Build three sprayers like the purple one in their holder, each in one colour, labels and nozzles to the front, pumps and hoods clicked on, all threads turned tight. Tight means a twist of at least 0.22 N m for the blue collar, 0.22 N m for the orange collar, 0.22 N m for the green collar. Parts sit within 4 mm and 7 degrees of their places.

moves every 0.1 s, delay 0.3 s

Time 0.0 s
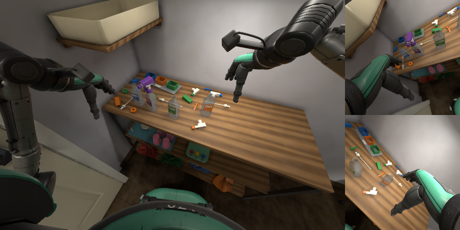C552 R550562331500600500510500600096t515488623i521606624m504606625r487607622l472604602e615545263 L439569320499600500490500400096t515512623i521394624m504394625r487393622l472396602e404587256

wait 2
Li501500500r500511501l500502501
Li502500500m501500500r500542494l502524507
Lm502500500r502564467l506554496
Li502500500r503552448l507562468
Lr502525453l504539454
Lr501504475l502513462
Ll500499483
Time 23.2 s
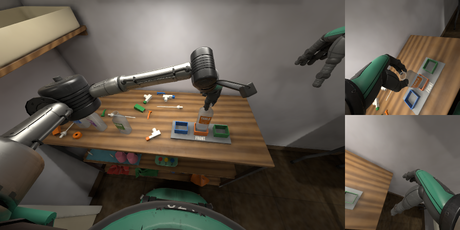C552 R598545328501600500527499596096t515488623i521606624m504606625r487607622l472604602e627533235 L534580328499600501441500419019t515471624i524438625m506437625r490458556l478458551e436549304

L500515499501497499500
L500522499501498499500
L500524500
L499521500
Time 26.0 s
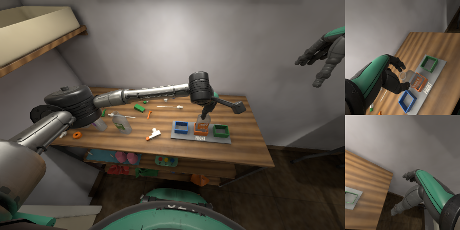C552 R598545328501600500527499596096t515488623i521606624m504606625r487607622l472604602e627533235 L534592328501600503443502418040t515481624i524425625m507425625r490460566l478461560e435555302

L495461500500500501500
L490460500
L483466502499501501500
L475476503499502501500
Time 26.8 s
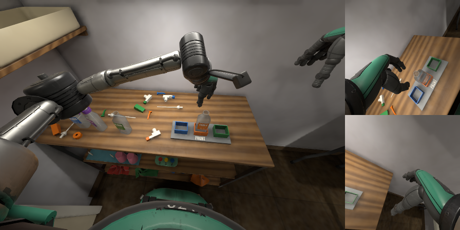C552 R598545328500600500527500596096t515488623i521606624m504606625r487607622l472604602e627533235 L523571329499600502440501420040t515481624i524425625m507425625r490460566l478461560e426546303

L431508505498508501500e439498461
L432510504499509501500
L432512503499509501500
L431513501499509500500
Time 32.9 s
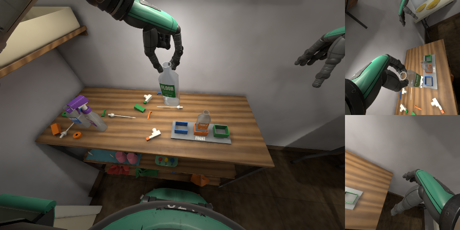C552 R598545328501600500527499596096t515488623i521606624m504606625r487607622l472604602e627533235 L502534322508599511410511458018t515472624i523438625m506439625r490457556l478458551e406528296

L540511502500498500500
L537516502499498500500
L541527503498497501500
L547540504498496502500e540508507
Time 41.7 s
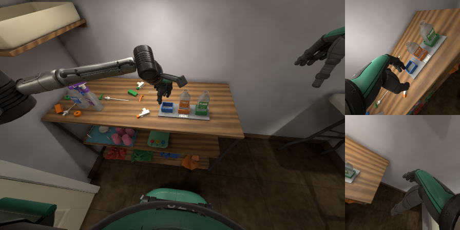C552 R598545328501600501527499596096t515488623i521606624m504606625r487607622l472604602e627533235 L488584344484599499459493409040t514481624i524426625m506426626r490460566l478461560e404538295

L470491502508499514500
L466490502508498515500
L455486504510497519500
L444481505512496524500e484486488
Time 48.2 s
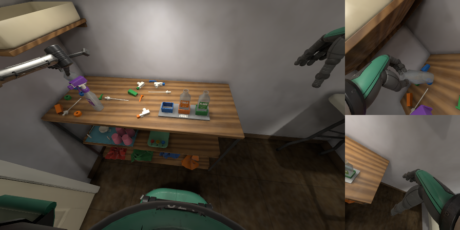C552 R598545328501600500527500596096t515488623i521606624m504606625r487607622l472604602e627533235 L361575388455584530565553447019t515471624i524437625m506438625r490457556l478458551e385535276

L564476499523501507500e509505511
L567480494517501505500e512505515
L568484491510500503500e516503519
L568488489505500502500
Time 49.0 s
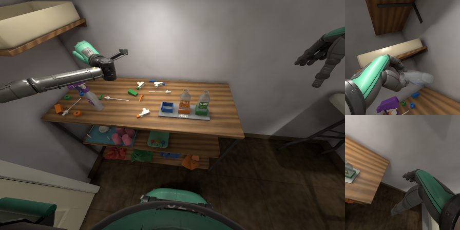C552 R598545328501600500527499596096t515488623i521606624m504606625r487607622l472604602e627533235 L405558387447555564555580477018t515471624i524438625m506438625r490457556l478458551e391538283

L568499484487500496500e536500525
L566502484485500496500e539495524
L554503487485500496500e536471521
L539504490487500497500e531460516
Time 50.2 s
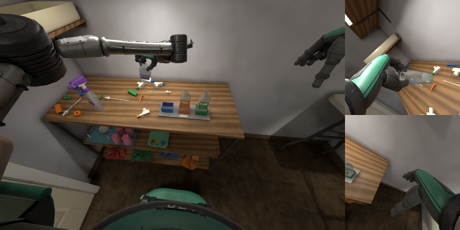C552 R598545328501600500527499596096t515488623i521606624m504606625r487607622l472604602e627533235 L475565370459590518566542438018t516471624i523437625m506438625r490457556l478458551e437519306

L516525498481500494500
L510525500485500495500
L505519500491500497500
L502509500496500498500
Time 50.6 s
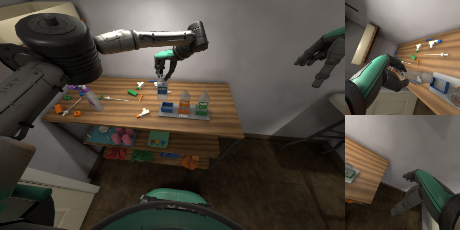C552 R598545328501600500527499596096t515488623i521606624m504606625r487607622l472604602e627533235 L489576367470594482569508428018t516471624i523437625m506438625r490457556l478458551e453523307

L500501500
hold
hold
hold
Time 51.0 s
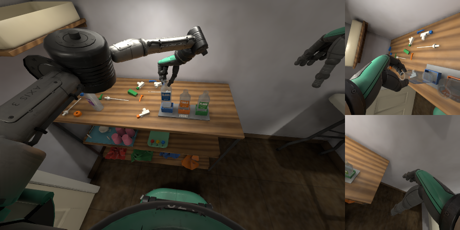C552 R598545328501600500527499596096t515488623i521606624m504606625r487607622l472604602e627533235 L491581367473593474569500428018t516471624i523437625m506438625r490457556l478458551e456527306

L500505500503503498500t500484495m500508497
L500511499504506497500
L499520498503505497500
L499525499
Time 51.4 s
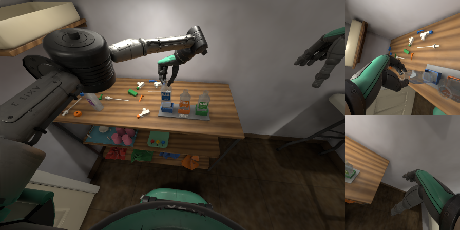C552 R598545328501600500527499596096t515488623i521606624m504606625r487607622l472604602e627533235 L491581367474593475568500427018t516471624i523437625m506438625r490457556l478458551e455527307

L500523499
L501515500
L501507500
L500502500
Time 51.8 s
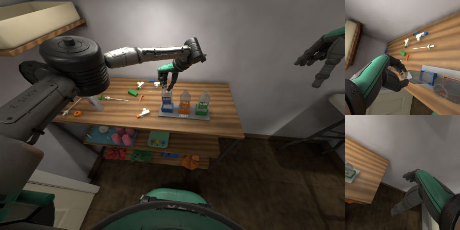C552 R598545328501600500527499596096t515488623i521606624m504606625r487607622l472604602e627533235 L491590367475595479565500424018t516471624i523437625m506438626r490457556l478458551e452531307

hold
hold
Lt500492498i500504499m500504498
Lt501500500i500501500m500501500
Lt500501500i500499500m500499500
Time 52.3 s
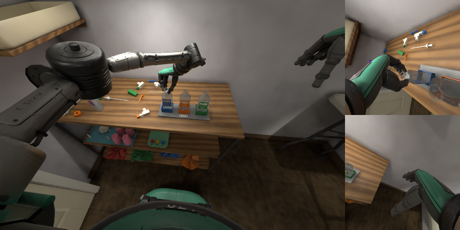C552 R598545328501600500527499596096t515488623i521606624m504606625r487607622l472604602e627533235 L491592367475595479565500424018t516471624i523437625m506438626r490457556l478458551e452532307

Lt500501500i499498500m500498500
Lt500501500i500497500m500497500
Lt500502500i500497500m500497500
Lt499508500i500491500m500489500r500502504l500501503
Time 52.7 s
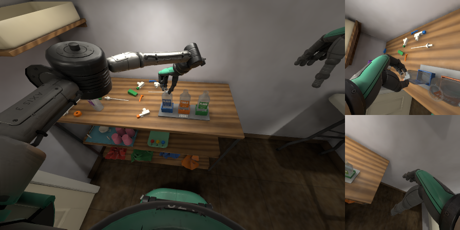C552 R598545328501600500527499596096t515488623i521606624m504606625r487607622l472604602e627533235 L491592367475595479565500424022t516474624i524436625m506437626r490457556l478458551e452532307

Lr500501504
Lt499505500m500493500r500502507l501502506
hold
Lr500500504l500500503
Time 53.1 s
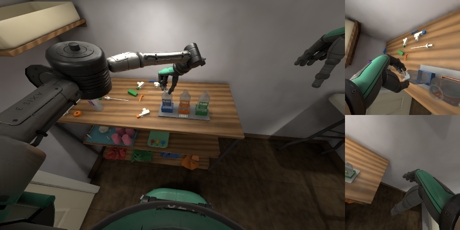C552 R598545328501600500527499596096t515488623i521606624m504606625r487607622l472604602e627533235 L491592367475595479565500424037t515479624i523428625m507427626r490458559l478459553e452532307

Lr500500502l500500502
Lr500500502
hold
Lr500500502l501500501
Lr500501501
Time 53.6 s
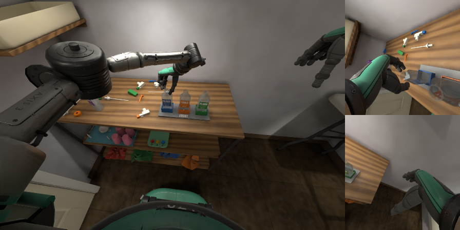C552 R598545328501600500527499596096t515488623i521606624m504606625r487607622l472604602e627533235 L491592367475595479565500424040t515481624i523426625m507425626r490459565l478461559e452532307

hold
L501494500
L502484502e503489500
L503477503
L504476503
L503482501
L501491501
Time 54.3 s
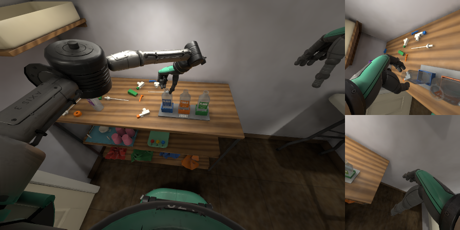C552 R598545328501600500527499596096t515488623i521606624m504606625r487607622l472604602e627533235 L492590367475595479565500424040t515481624i523426625m507425626r490460566l479461559e452530307

hold
hold
hold
L500499499t500501500i500498500m500501499
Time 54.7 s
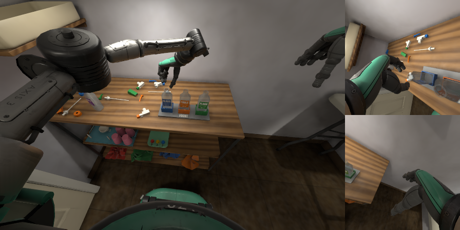C552 R598545328501600500527499596096t515488623i521606624m504606625r487607622l472604602e627533235 L493582368475595479565500424040t515481624i523426625m507425626r490460566l479461559e453527307

Lt500507501i499490502m499510495
Lt500518501i496479501m498522479
Lt500526499i494474499m499528461
Lt501524498i494479497m501520456
Li495489497m501508472
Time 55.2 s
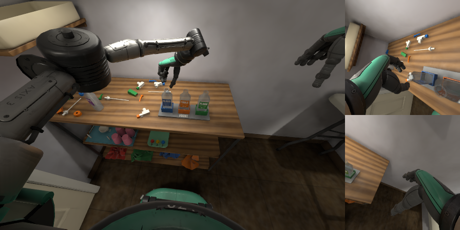C552 R598545328501600500527499596096t515488623i521606624m504606625r487607622l472604602e627533235 L493582368475595479565500424042t515482625i523423626m506428624r490460566l479461559e453526307

L500500500t500507498
Lm500500496
hold
hold
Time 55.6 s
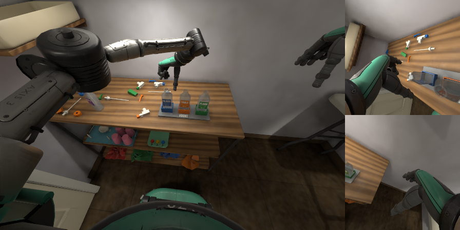C552 R598545328501600500527499596096t515488623i521606624m504606625r487607622l472604602e627533235 L493582368475595479565500424070t515511623i516396624m506456577r490460566l479461559e453526307

hold
L497497498507495497500t500492502i500502501
L493493497514490494500t500486502i500508501
L486488495518488493500t500483502i500512501
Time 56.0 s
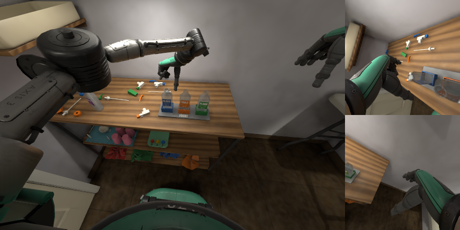C552 R598545328501600500527499596096t515488623i521606624m504606625r487607622l472604602e627533235 L493582368475595479565500424071t515512623i515396624m506456574r490460566l479461559e453526307

L479485493519488493500t500487500i500512500
L463479489524485492500t500490500i500511500e449485495
L447474485529482492500t500489500i500511500e438478488
L436475482529482492500t500487500i500512500e434480481
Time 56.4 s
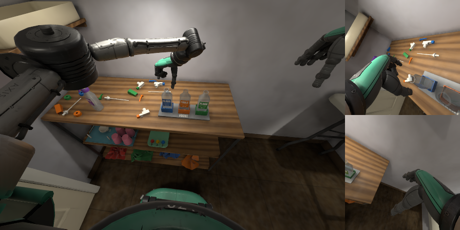C552 R598545328500600500527499596096t515488623i521606624m504606625r487607622l472604602e627533235 L488578367485599499576511436048t515496625i515408626m506456574r490460566l479461559e441525307

L432481482526484493500t500489500i500511500e436491476
L430488484521486495500t500491500i500512500e440500472
L430494485518487496500t500492500i500512500e444505468
L430499486515488496500t500492500i500506500e447507463
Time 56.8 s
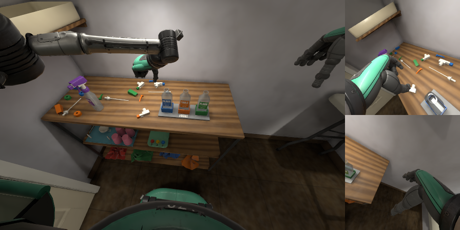C552 R598545328500600500527500596096t515488623i521606624m504606625r487607622l472604602e627533235 L468570362492594532589521459030t515484625i515421626m506456574r490460566l479461559e422519303

L430504487513489496500t500496500i500505500e449512458
L430507488511491497500t500500499i500503499e455517455
L430511489509492497500t501491497i501513497m500500499r500499499l500500499e458519450
L430515491507494497500t500498500i500501500m501500500r500499500l500500501e465517448
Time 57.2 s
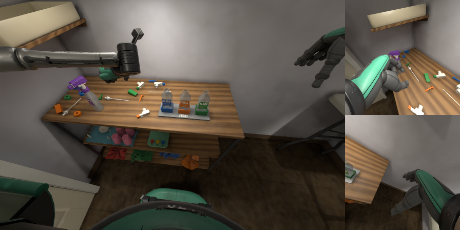C552 R598545328500600500527499596096t515488623i521606624m504606625r487607622l472604602e627533235 L436567357490583555596522483015t515474625i515432626m506456574r490460566l479461559e393521285

L431518492506495497500e472515448
L432521493504495497500i499494501m500500501r500500501
L433523494502496497500
L434527496501497497500
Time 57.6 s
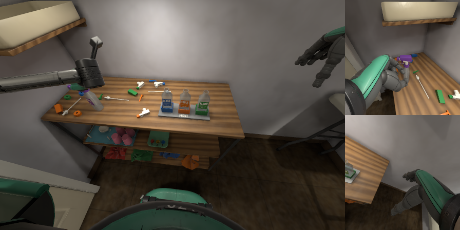C552 R598545328500600500527499596096t515488623i521606624m504606625r487607622l472604602e627533235 L407573353489577563598519494009t515471624i516437625m507456574r490459566l479461560e378528263

L436530498500499497500
L437533500499500497500
L438535502497500496500
L439538504496501496500
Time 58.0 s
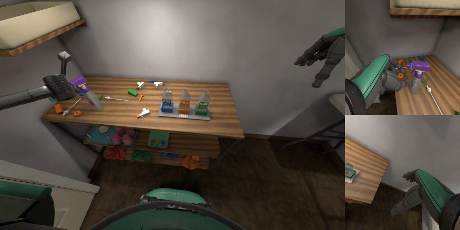C552 R598545328501600500527499596096t515488623i521606624m504606625r487607622l472604602e627533235 L380584352490576564599515499012t515472625i515434625m506456575r490460566l479461560e373532247

L442540506495502496500
L445543509494503496500
L449544511493504496500
L458541511494504496500
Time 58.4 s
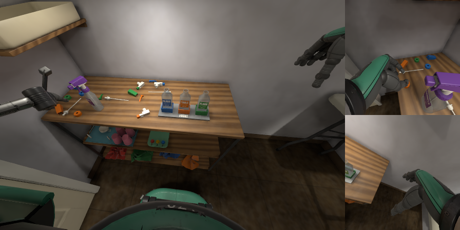C552 R598545328501600500527499596096t515488623i521606624m504606625r487607622l472604602e627533235 L356599353495580560599509496012t515472625i515434625m506456575r490460566l479461560e373533244

L469534510495503497500
L481527508496502497500
L489521507497502498500
L496513504498501499500
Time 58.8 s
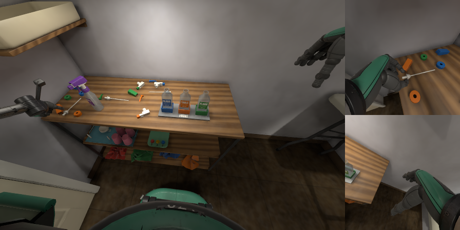C552 R598545328501600500527499596096t515488623i521606624m504606625r487607622l472604602e628533235 L339615356502584554600503491012t515472625i515434625m506456575r490460566l479461560e374534252

hold
L501500501
hold
L500501500
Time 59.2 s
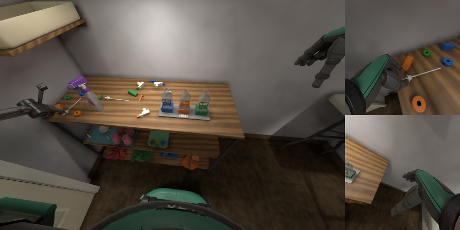C552 R598545328501600500527499596096t515488623i521606624m504606625r487607622l472604602e627533235 L335623357506586550599500488012t515472625i515434625m506456575r490460566l479461560e377537261

L500506500
L500511500
L501514499
L501513499
L500508499
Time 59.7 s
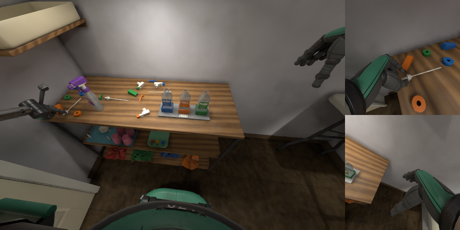C552 R598545328501600500527499596096t515488623i521606624m504606625r487607622l472604602e627533235 L335625357505586550599501488012t515472625i515434625m506456575r490460566l479461560e378538262

hold
hold
Lt500496500i500502500
Lt500494500i500504500
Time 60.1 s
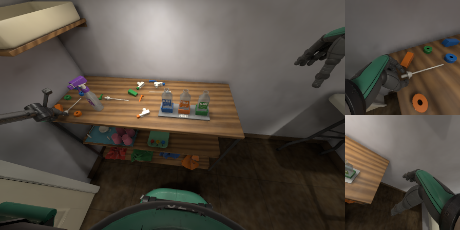C552 R598545328501600500527499596096t515488623i521606624m504606625r487607622l472604602e627533235 L335629357505586550599501488012t515472625i515434625m506456575r490460566l479461560e379539264

Lt500494500
Lt500495500i500504500
Lt500495500i500504500
Lt500495500i501504500
Lt500495500i501504500
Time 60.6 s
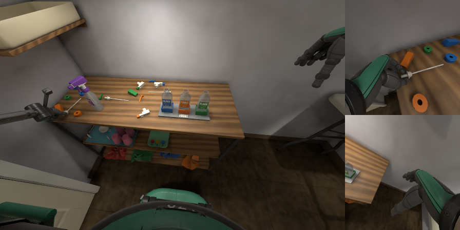C552 R598545328501600500527499596096t515488623i521606624m504606625r487607622l472604602e627533235 L335629357505586550599501488003t515466625i515438625m506456575r490460566l479461560e379539264

Lt500498499i500501500
Lt500495498i500505498m500500499r500500499l500500499
Lt501491496i501510496m500500497r500500497l500500497
Lt501489496i502511496l501500497
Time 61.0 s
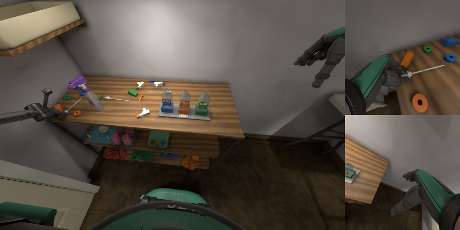C552 R598545328501600500527499596096t515488623i521606624m504606625r487607622l472604602e627533235 L335629357505586550599501489000t515463625i516440626m506456575r490460566l479461560e379539264

Lt501489496m500500497r500500497
Lm500500497r500500497l501499498
Lm500500497l501500498
Lm500500497r500500497l500500498
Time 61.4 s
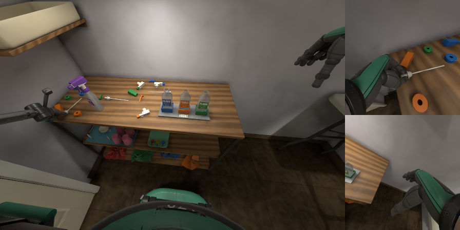C552 R598545328501600500527499596096t515488623i521606624m504606625r487607622l472604602e627533235 L335629357505586550599501489000t515462624i516442625m506456572r490460563l479461557e379539264

L500498500m500500497r500500497l500500498
L500487500
L500475500m500500497r500499497l500499498
L501469500
L503468500501501501500m500500497r500499498l500499498
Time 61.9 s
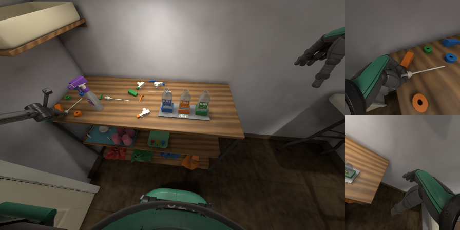C552 R598545328501600500527499596096t515488623i521606624m504606625r487607622l472604602e627533235 L335628357505586550599501489000t515462624i516442625m506456568r490460560l479460554e378539263

L508462500502501503500
L513454501504501504500
L523446500505502506500t502489497m500499498r500499499l500499499
L531442499506502508500
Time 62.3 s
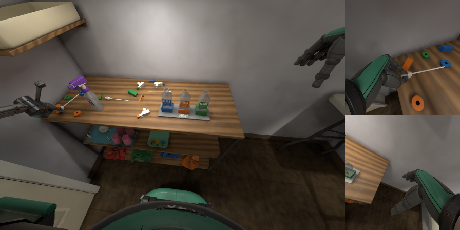C552 R598545328501600500527499596096t515488623i521606624m504606625r487607622l472604602e627533235 L336615357504586551599502488000t515462624i516442625m506456565r490459557l478459552e375535255

L539442499507503509500
L543444500507505510500
L547447499507506511500e499501483
L549450499507508511500e500502487
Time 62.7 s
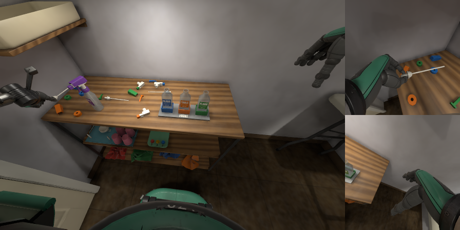C552 R598545328501600500527499596096t515488623i521606624m504606625r487607622l472604602e627533235 L346593357497582557598513487000t515462624i516442625m506455563r490458556l478458551e372532244

L552453499506510512500e501502492
L554454499505511513500e500500497
L555457499504512513500e501500500
L557458499503514513500
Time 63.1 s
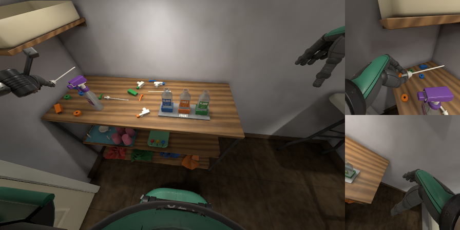C552 R598545328501600500527500596096t515488623i521606624m504606625r487607622l472604602e627532235 L364570356490575565593529480000t515462624i516442625m506455563r490458556l478458551e372532238

L558460500501516514500
L559462500499517516500
L560464501498518517500
L562466501497519517500
